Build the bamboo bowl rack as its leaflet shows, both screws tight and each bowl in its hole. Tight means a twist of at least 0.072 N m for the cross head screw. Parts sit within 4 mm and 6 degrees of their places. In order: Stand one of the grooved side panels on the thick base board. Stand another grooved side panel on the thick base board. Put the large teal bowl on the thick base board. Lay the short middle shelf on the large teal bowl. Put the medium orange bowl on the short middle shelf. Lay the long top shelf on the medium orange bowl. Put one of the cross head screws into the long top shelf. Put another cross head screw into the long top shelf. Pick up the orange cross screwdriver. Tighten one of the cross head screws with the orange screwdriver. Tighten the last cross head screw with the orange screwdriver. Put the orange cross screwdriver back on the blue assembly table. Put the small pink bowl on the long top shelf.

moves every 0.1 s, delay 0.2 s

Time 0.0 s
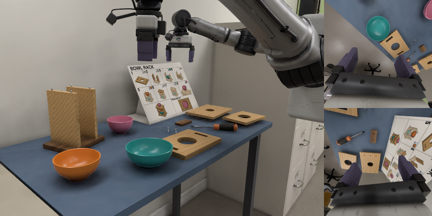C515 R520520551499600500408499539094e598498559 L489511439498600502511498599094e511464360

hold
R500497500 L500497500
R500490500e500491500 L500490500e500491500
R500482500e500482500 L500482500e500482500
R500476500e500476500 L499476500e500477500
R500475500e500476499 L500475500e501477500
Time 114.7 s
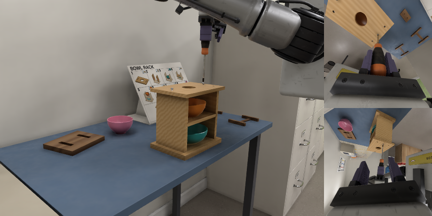C515 R556494552469574440595521476050e646487593 L540497499499600500513500599029e494459431

L499500500500444499500
L500499501500444500500e510480494
L500499500500444500500
L500500500500444500500e511480495
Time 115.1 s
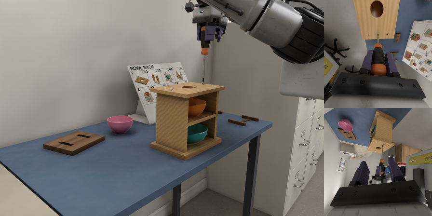C515 R556494552469574440595521476050e646487593 L539497499500600500436500577029e497451428

L500500500500445500500
L500500500500445500500e513479496
L500500501500444500500
L499499500500444500500e516479495
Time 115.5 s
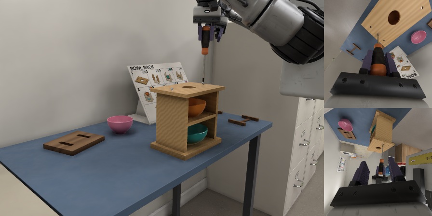C515 R556493552469574440595521476050e646487593 L539497499500600500401500514029e502443426

L499499500500444500500
L500499498501444500500
L500500500500444500500e521478497
L500500500500444500500
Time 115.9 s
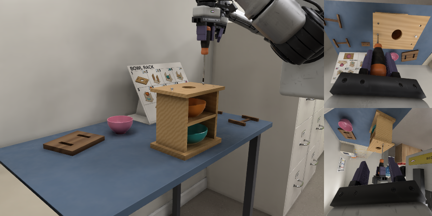C515 R556494552469574440595521476050e646487593 L539497499500600500429500429029e509434425

L500499500500444500500
L500499500500445500500e514487500
L500500500500449500500
L501505500500467501500
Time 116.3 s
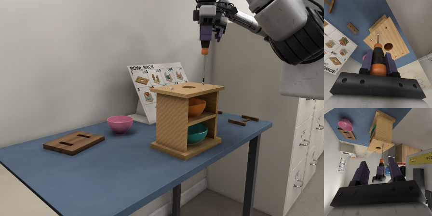C515 R556494552469574440595521476050e646487593 L539497498500600500505500400029e517425424

L501508500500492501500
L500506500500521500500
L499505500500544500500
L500505500500555500500e474523500
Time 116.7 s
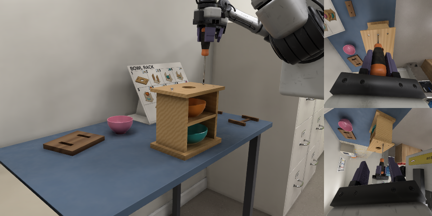C515 R556494552469574440595521476050e646487593 L540498499500600500550500413029e521422425

L500504500500557500500e477522501
L500504500500557500500e478523501
L500504500500557500500e479523502
L499504500500557500500e481523503
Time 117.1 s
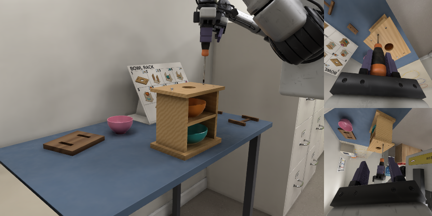C515 R556494552469574440595521476050e646487593 L540499499499600500481500402029e512430425

L499504500500557500500e482523503
L499504500500557500500e484523504
L499504500500557500500e485522504
L501504500500557501500e487521505
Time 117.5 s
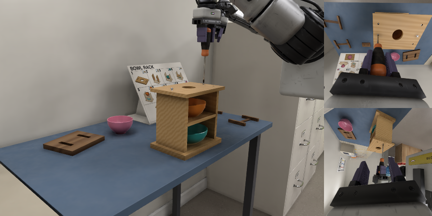C515 R556494552469574440595521476050e646487593 L539499499500600500415500448029e504439426

L500504500500557501500e488521505
L498504500500557500500e489521505
L499504500500557500500e489521504
L500504500500557501500e490520505
